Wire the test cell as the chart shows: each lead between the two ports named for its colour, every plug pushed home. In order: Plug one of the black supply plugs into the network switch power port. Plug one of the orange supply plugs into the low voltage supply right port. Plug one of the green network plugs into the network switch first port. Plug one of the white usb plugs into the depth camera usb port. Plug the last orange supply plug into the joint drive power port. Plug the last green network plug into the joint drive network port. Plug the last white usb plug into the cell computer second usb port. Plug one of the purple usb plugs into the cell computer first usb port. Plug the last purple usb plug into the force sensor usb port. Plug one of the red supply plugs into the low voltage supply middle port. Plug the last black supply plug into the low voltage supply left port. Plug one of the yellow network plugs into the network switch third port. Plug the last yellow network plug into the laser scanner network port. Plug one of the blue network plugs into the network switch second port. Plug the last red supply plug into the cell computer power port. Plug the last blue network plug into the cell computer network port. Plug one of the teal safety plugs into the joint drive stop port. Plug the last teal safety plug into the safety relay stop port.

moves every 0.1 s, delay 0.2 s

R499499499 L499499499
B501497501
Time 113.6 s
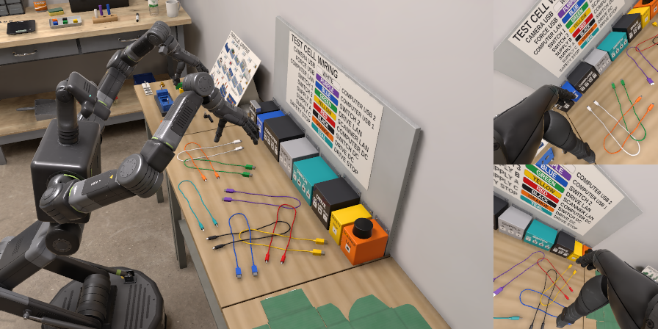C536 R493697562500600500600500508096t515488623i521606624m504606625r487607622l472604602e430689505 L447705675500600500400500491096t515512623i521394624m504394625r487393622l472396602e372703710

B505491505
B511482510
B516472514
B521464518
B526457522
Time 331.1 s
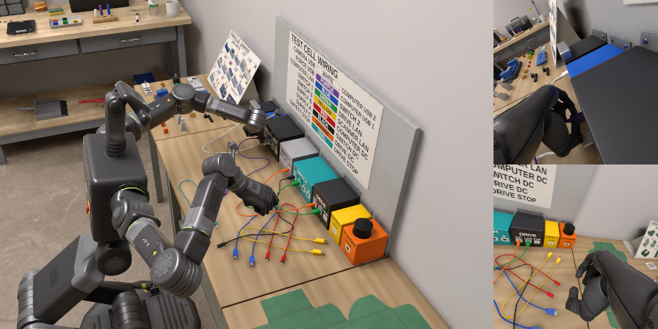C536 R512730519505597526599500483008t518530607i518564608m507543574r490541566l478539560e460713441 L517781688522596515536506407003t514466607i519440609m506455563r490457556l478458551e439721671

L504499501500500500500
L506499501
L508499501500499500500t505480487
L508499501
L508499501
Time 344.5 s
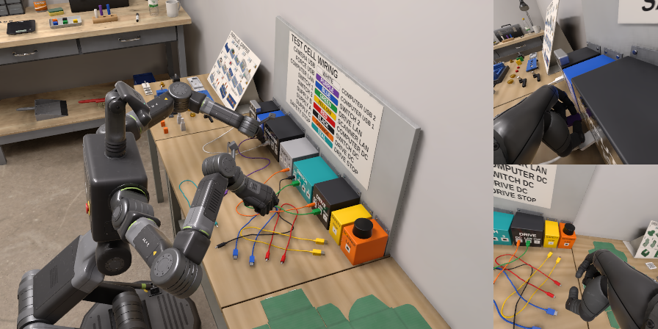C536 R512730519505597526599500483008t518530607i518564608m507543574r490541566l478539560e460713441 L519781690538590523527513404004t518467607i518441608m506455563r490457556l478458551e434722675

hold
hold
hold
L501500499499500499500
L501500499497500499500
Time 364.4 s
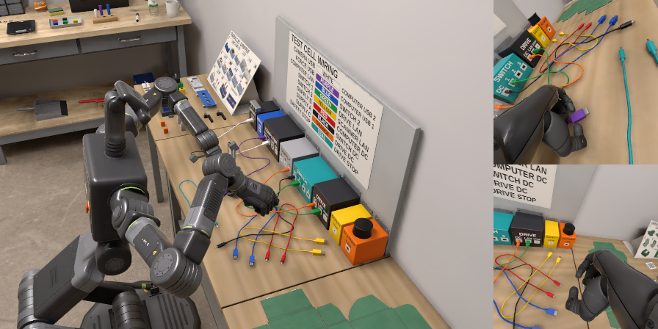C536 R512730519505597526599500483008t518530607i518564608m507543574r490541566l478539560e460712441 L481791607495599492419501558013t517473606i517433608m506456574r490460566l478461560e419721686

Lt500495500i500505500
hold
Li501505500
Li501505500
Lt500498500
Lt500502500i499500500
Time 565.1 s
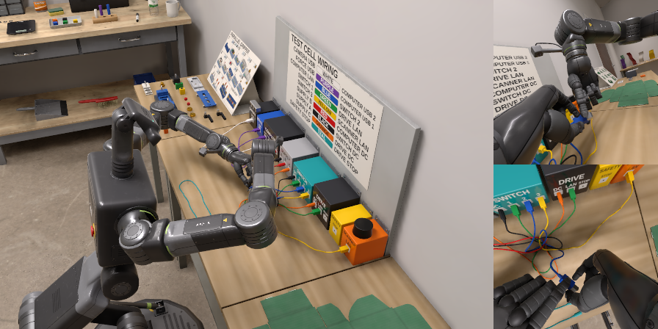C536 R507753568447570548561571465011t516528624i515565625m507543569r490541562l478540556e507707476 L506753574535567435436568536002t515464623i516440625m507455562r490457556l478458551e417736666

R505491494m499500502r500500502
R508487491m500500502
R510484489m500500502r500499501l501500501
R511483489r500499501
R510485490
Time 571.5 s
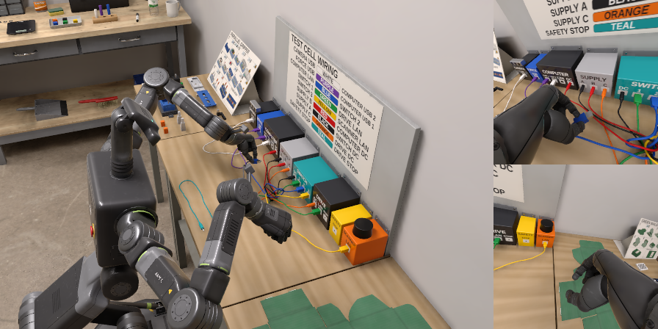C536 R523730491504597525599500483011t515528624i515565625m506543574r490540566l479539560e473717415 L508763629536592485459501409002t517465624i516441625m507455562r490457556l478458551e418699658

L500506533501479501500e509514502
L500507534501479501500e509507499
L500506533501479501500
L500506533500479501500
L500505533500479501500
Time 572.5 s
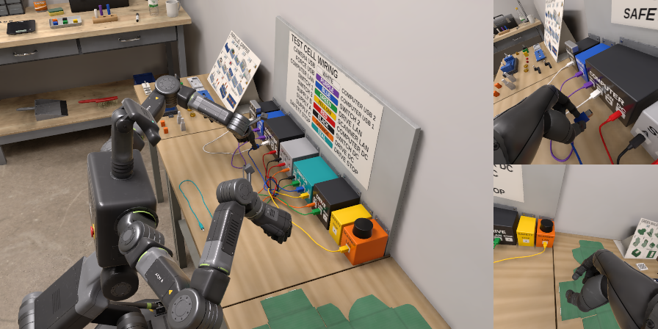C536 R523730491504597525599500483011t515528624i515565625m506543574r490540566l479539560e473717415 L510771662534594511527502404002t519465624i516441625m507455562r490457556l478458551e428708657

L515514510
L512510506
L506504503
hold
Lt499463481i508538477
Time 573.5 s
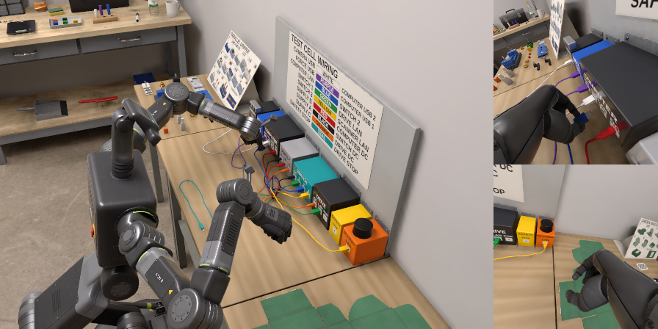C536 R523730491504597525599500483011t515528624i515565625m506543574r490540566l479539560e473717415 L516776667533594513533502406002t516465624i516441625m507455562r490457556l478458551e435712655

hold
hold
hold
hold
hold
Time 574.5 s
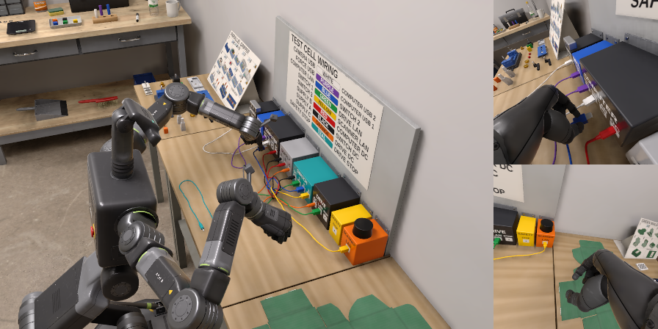C536 R523730491504597525599500483011t515528624i515565625m506543574r490540566l479539560e473717415 L516776667533594513533502406002t514465624i516441625m507455562r490457556l478458551e435712655

Lt505463481
hold
hold
L502500502500501501500
L505501503501503502500
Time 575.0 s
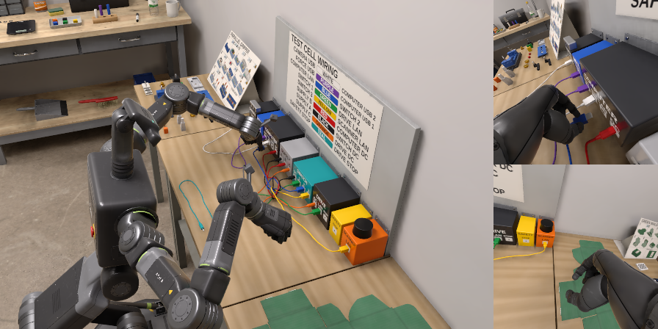C536 R523730491504597525599500483011t515528624i515565625m506543574r490540566l479539560e473717415 L516776667533594513533502406002t514465624i516441625m507455562r490457556l478458551e435712655

L510502504501505503500
L512502505501505503500
L511501506501504502500
L508500504
L505499503
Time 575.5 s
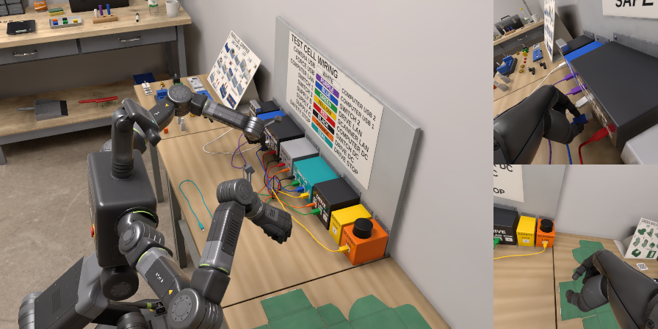C536 R523730491504597525599500483011t515528624i515565625m506543574r490540566l479539560e473717415 L521778669529595512527504404002t514465624i516441625m507455562r490457556l478458551e438714653

L503499502
hold
L501499501t507463480
hold
hold
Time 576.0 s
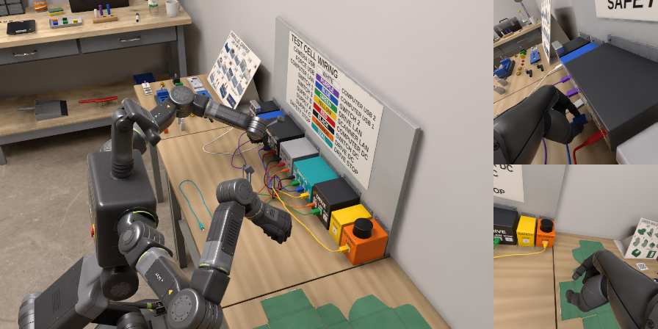C536 R522730491504597525599500483011t515528624i515565625m506543574r490540566l479539560e473717415 L522778670529595512526504404002t513465624i516441625m507455562r490457556l478458551e439714652

hold
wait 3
L499499500
L497499499e499497500
L493498498e497494501
L490497497
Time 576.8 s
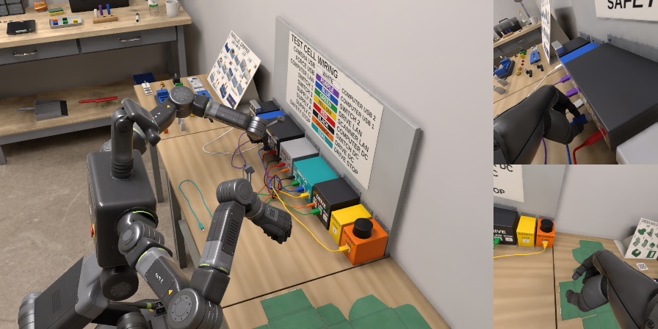C536 R523730491504597525599500483011t515528624i515565625m506543574r490540566l479539560e473717415 L522778670529595512526504404002t514465624i516441625m507455562r490457556l478458551e439714652

L486497496
L486497496
L488497497
L492498498
hold
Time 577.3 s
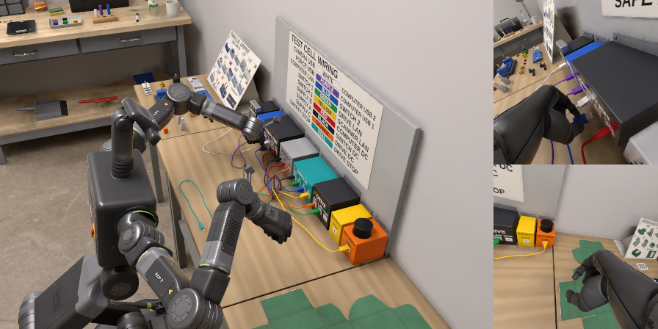C536 R523730491504597525599500483011t515528624i515565625m506543574r490540566l479539560e472717415 L517777668530595512526504404002t515465624i516441625m507455562r490457556l478458551e435712654

L498499499
hold
Lt507463481i508537478
hold
L499499501
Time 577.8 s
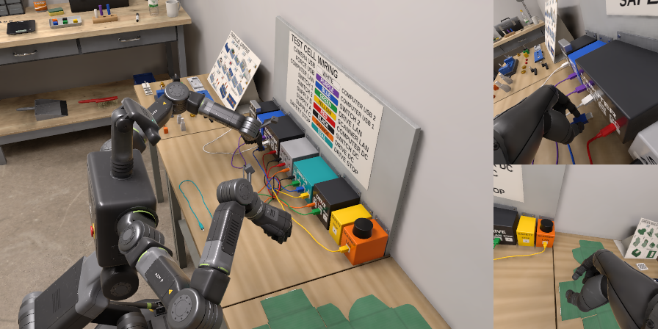C536 R523730491504597525599500483011t515528624i515565625m506543574r490540566l479539560e472717415 L516777667530595512526504404002t515465624i516441625m507455562r490457556l478458551e435712655

hold
hold
hold
L501499501499501501500
L503500502
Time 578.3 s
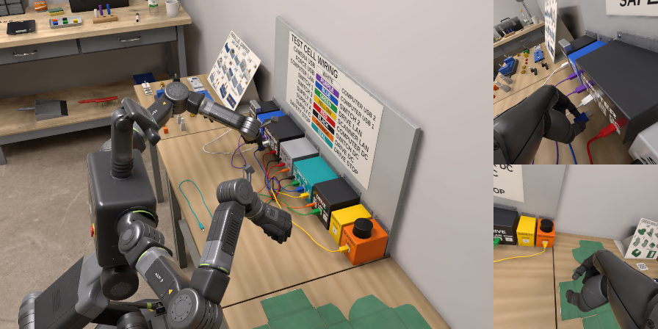C536 R523730491504597525599500483011t515528624i515565625m506543574r490540566l479539560e472717415 L516777667530595512526504404002t519465624i516441625m507455562r490457556l478458551e434712655

L507500504498501501500t501463481
L510501505498501500500
L509500505498501500500
L507500504
L503499502499500500500
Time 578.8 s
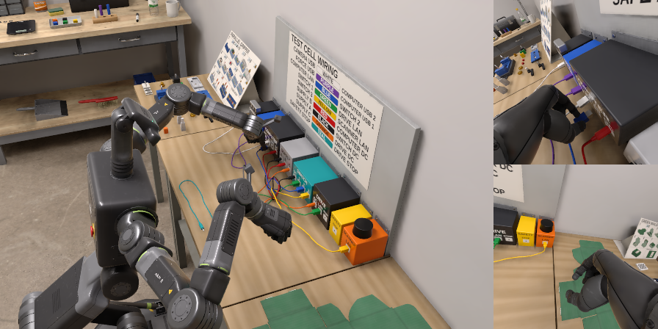C536 R523730491504597525599500483011t515528624i515565625m506543574r490540566l479539560e472717415 L520777669528595509525502403002t519465624i516441625m507455562r490457556l478458551e437713653

hold
hold
hold
L499500501501502501500
L500501501501504502500
L502501502501504503500t500463480i508538477
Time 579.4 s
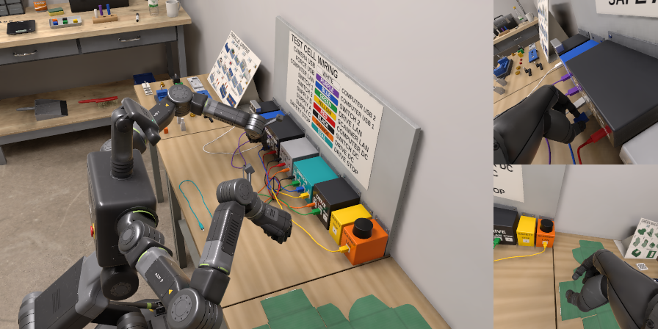C536 R523730491504597525599500483011t515528624i515565625m506543574r490540566l479539560e472717415 L521777669528596508524501403002t518465624i516441625m507455562r490457556l478458551e437713653

L503500502501503503500
L503499502501502502500
L502499501500501501500
L501498501
hold
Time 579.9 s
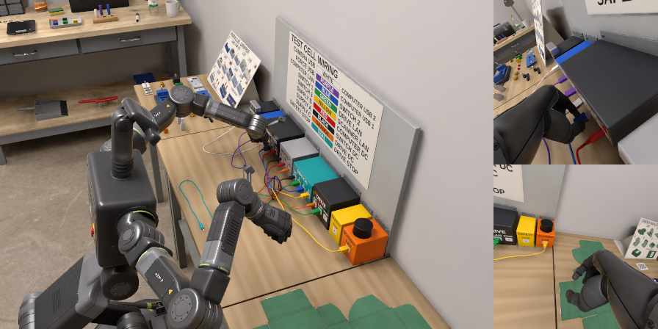C536 R523730491504597525599500483011t515528624i515565625m506543574r490540566l479539560e472717415 L522778670524597508519503402002t517465624i516441625m507455562r490457556l478458551e439714652

L500499501
hold
hold
hold
hold
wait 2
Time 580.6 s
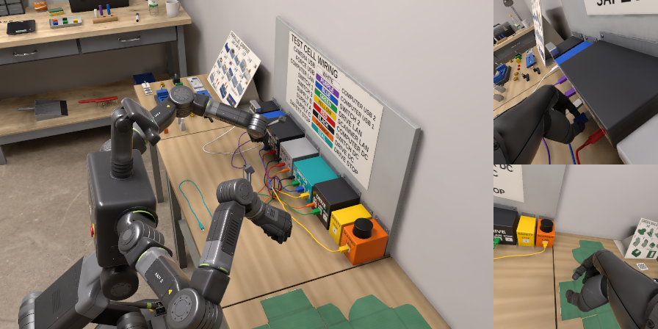C536 R523730491504597525599500483011t515528624i515565625m506543574r490540566l479539560e472717415 L522778670524597508519503402002t517465624i516441625m507455562r490457556l478458551e439714652

hold
hold
hold
Lt501464481
hold
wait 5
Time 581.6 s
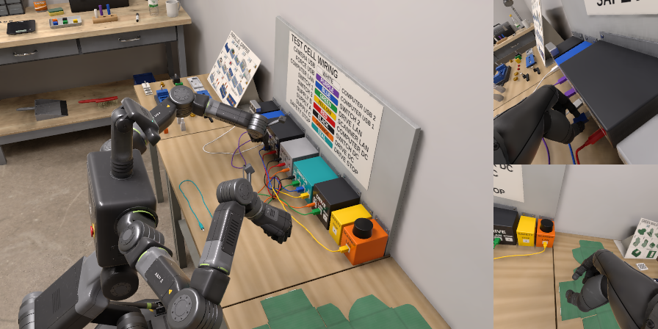C536 R523730491504597525599500483011t515528624i515565625m506543574r490540566l479539560e472717415 L522778670524597508520503402002t516465624i516441625m507455562r490457556l478458551e439714652

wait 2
L501499500500500501500
L503499500500499501500
L507498500499497501500
L510498499499496501500
L511499498500497501500
L511500496500498500500
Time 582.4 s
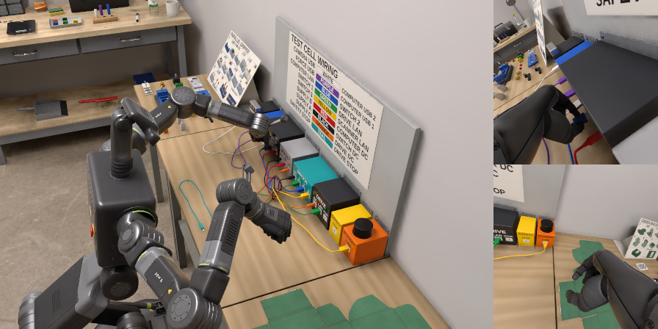C536 R522730491504597525599500483011t515528624i515565625m506543574r490540566l479539560e473717415 L524777670522597508523503403002t514464624i516440625m507455562r490457556l478458551e442714649

L511500497500499499500
L511500498
L510500498t508467483i509541476
hold
hold
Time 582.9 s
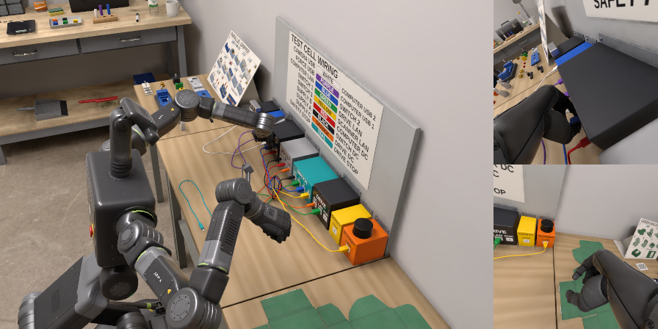C536 R522730491504597525599500483011t515528624i515565625m506543574r490540566l479539560e473717415 L526777670521597509527503404001t508462622i515438625m507455562r490457556l478458551e446716647

Lt511466482i508540478
Lt511468484i508538480
L505501498t510472487i507534483
L503500499500501500500t509476489i506532486
L501500500t509478491i506529488
L500499501t506484494i504522492e499495500
L500499501t502494498i501508498
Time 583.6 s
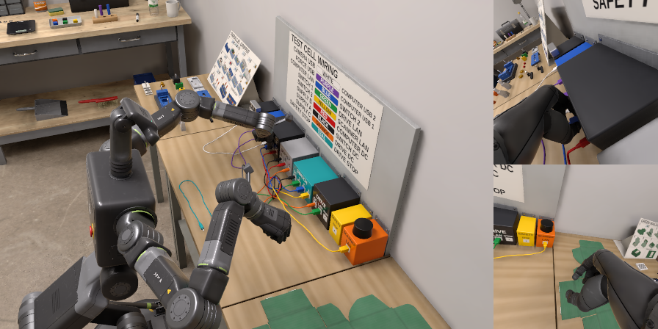C536 R522730491504597525599500483011t515528624i515565625m506543574r490540566l479539560e472717415 L526777670520597509527504404001t509462622i515437626m507455562r490457556l478458551e446715647

Lt499500500i500499500
L500500500500500500500t499500500
Lt500501500i500498500
Lt501501499i500498499
Lt501502499i500497499
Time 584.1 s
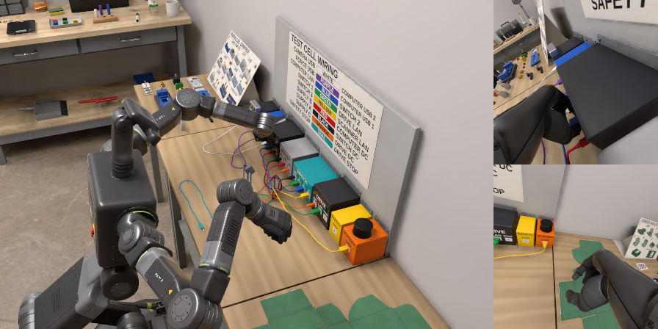C536 R523730491504597525599500483011t515528624i515565625m506543574r490540566l479539560e473717415 L526777670520597509527504404005t508465623i515435626m507455562r490457556l478458551e446714647

Li500498500
L498499501500500499500i500500501
L495500500500499498500
L491500498500497496500i500502500
L486501497499495494500
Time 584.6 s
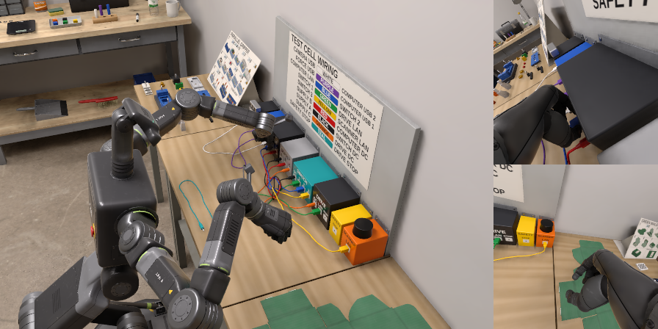C536 R523730491504597525599500483011t515528624i515565625m506543574r490540566l479539560e473717415 L526777670521597510527503404009t509468622i515433626m507455562r490457556l478458551e445714647

L482502496499494493500
L484502497499496495500
L489501498
L495500499500499499500t503502501m500501505r500502504l500501502
Lt504503502m500501504r500501503l501502506
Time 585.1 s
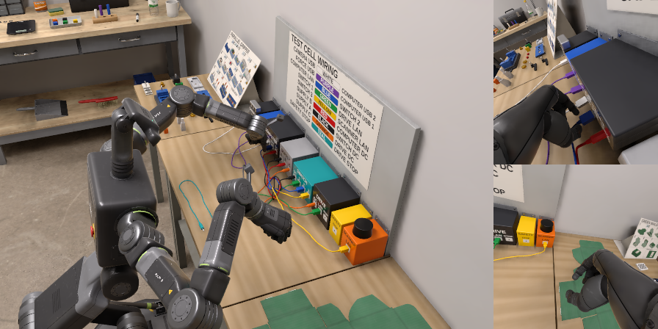C536 R522730491504597525599500483011t515528624i515565625m506543574r490540566l479539560e472717415 L519778669529595511534500406008t509467622i515434626m507455562r490457556l478458551e439713652

Lt505504502m499501507r500502507l500501504
Lt504501501i501505499m499501509r500501508l501501506
Lt502496501i501507500
Lr500500503
Lt500495500i500505500m500499501
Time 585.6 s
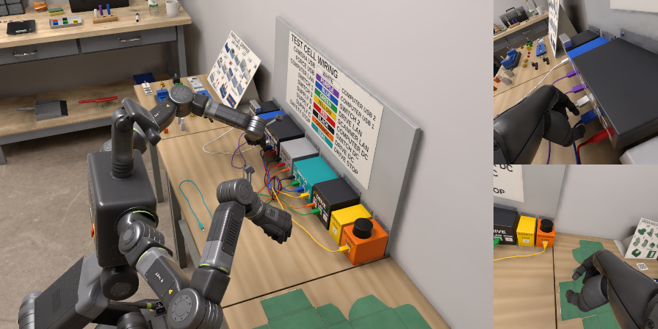C536 R523730491504597525599500483011t515528624i515565625m506543574r490540566l479539560e473717415 L519778669529595511535500406007t515470624i516438625m506457573r490460566l479461559e439713652

Lt500494500i500506500
Lt500499500i501506500
Li501506500
Lt500500499i501507499
Lt501492498i501506498
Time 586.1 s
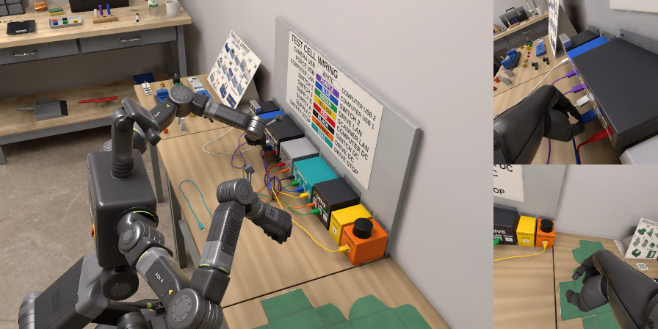C536 R523730491504597525599500483011t515528624i515565625m506543574r490540566l479539560e473717415 L519778668529595511535500406001t515467625i516446626m506456574r490460566l479461559e439713652

L499499500t501485496i502510496m500500497r500500497l500500498
Li502509496l501500497
L501499500t501482496i502512496m500500497r500500497
L502499501t501480494i502514494m500500497r500500497l501499497
L505499501t501478493i502516493m500500497
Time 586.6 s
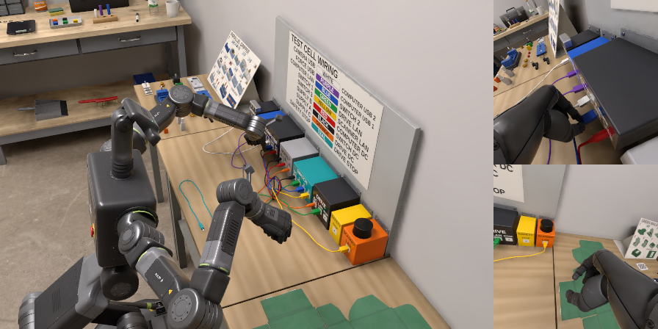C536 R523730491504597525599500483011t515528624i515565625m506543574r490540566l479539560e473717415 L519778669529595511535500406000t515466625i518450625m506456571r490460563l479461557e439713652

L507499502t502477492i503520492m500500497r500500497l500500498
L509499502t503475491i504522490m500500497r500499497l500500498
L510499503t503474490i504525489m500500497l500500498
L510499503m500500497r500499497l500499498
L509499504m500500497l500499498
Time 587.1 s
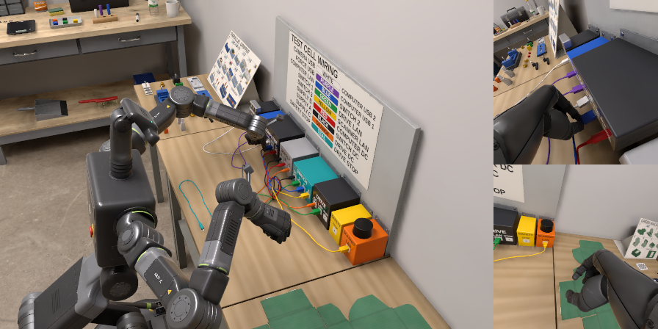C536 R522730491504597525599500483011t515528624i515565625m506543574r490540566l479539560e473717415 L520778669528595511535500406000t513463625i516448626m506456567r490459559l479460553e440714651

Lt504478492i504521491r500499498
L506500502500501499500t503484494i503515494m500499499
Lt503489497i502510497m500500501r500499501l501500501
Lt503488497i502512496m500500503r500500503l501501502
Lt503487496i502514495
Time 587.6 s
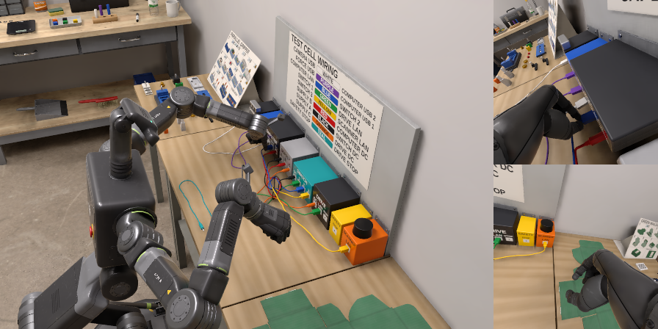C536 R522730491504597525599500483011t515528624i515565625m506543574r490540566l479539560e473717415 L521778669528595511535500406000t513462625i517447626m506456564r490458557l478459552e441714651

Lt503486496i503515495m500500502l500500502
Lt503485495i503516494l500500501
Lt503483494i503517493
L505500502t503482494i502518493r500500499l500500499
L503500501500501500500t503479493i503518493m500500499
L502499501t503478493i503519492
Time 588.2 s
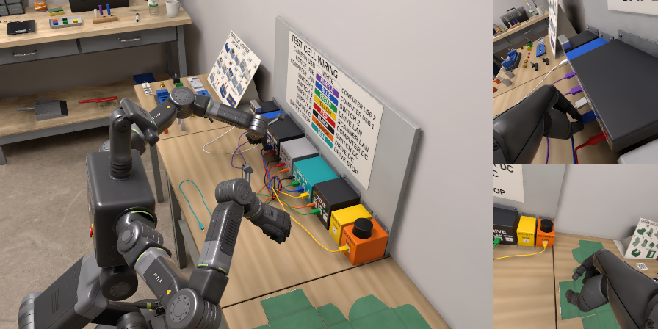C536 R522730491504597525599500483011t515528624i515565625m506543574r490540566l479539560e473717415 L521778670528595511535500406000t513463625i517448626m506456567r490458560l478460554e441714651

L503499501t502481493i501517493
Lt501492496i500505497m500500503r500500502l500500502
Lt502505499i499489501m500500506r500501505l501502503
Lt501509499i498485500m500500506r500501504l501501505
L501499501t502510499i499486499m500500505
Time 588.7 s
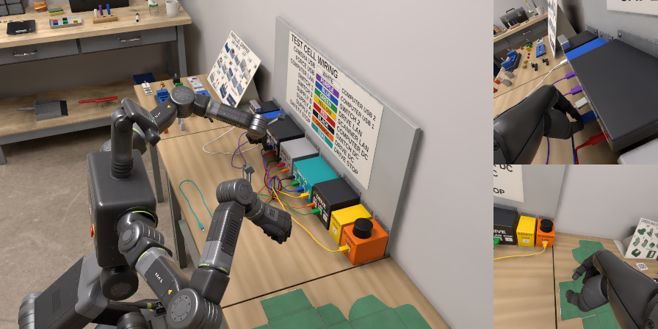C536 R523730491504597525599500483011t515528624i515565625m506543574r490540566l479539560e473717415 L521778669527596510535500406000t514463625i516447626m506456568r490458560l478460554e440714651

Lt501509500i499492499m500500502r500500502l500500503
Lt500503500i500498500m500500502
Li500501500r500500502
L498497500t500498500
L497494500i500501500r500501501
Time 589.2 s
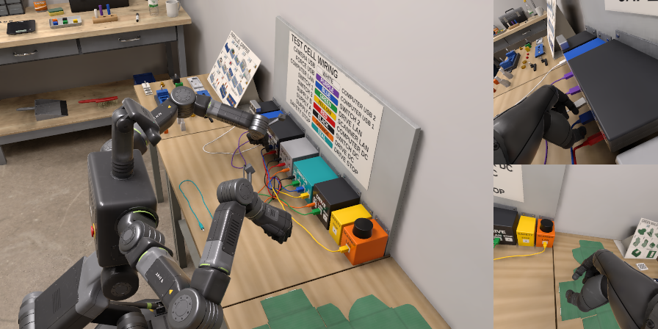C536 R523730491504597525599500483011t515528624i515565625m506543574r490540566l479539560e473717415 L521778670528595510534500406014t515474624i515433625m506456574r490459565l479461559e440714651

L494490499
L491485497
L485481494e487486505
L477479492e482484508
L471479490e478486511
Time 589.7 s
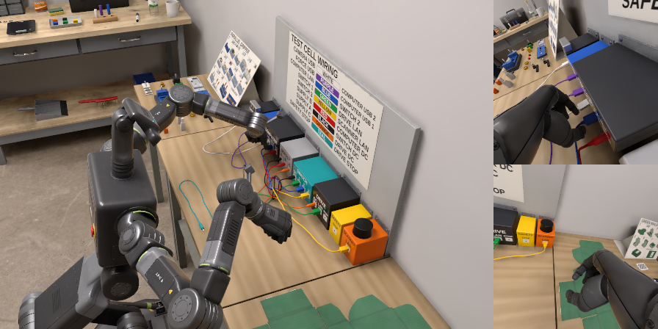C536 R523730491504597525599500483011t515528624i515565625m506543574r490540566l479539560e472717415 L519774669528595511534500406012t515472624i515434625m506456574r490460566l479461559e437711653

L467481489e476489511
L470482490e478489509
L477488493
L487491495
L493496498
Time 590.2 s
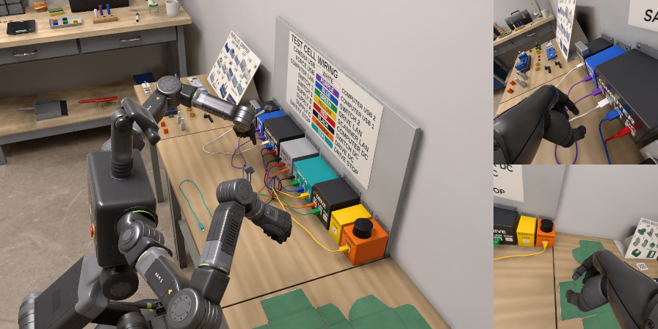C536 R522730491504597525599500483011t515528624i515565625m506543574r490540566l479539560e473717415 L505765664528595511534500406012t515472624i515434625m506456574r490460566l479461559e426705658

hold
hold
hold
L502501503t500499500i500502500
L506504508t501492498i501508498m500500498r500500499l500500499
L510508513t500499500i500502500m500501500r499500500l501500500
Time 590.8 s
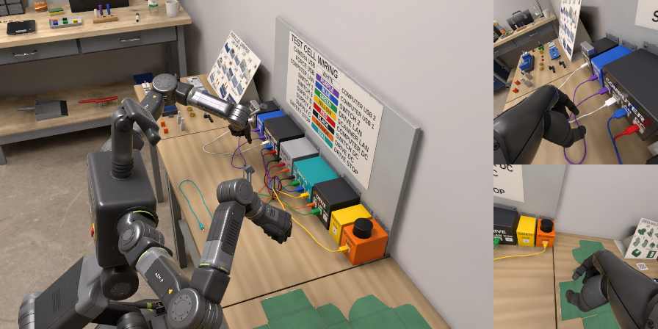C536 R523730491504597525599500483011t515528624i515565625m506543574r490540566l479539560e473717415 L503763663528595510534500406012t515472624i515434625m506456574r490460566l479461559e425705658

L513511517t500492498i501508498m500500498r500499499l500500499
L515512519500499499500t499503501i499497501m500500501r500500501l500500501
L515512520
L515512520
L514512518
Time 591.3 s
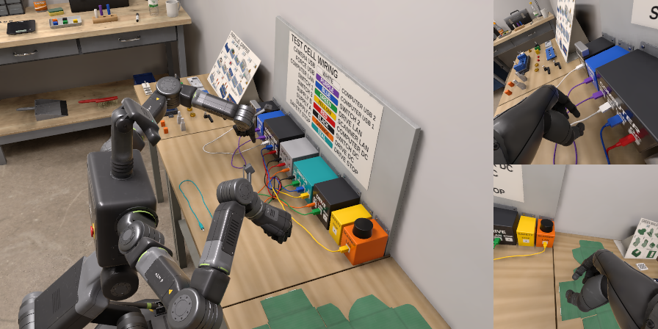C536 R523730491504597525599500483011t515528624i515565625m506543574r490540566l479539560e473717415 L509768671528595510535500406005t515467623i516439625m506456573r490460566l479461559e429709657

L510511513
L507511508
L504511503e505503497
L503511502
L501508501
